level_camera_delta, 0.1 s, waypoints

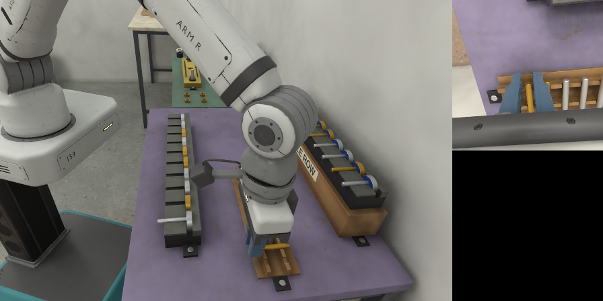R 69 372 281, -1 100 1, -15 -1 99, 14. Camera 404, 4 57 82, 100 -7 0

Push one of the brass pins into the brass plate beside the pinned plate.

R502505500500500500500
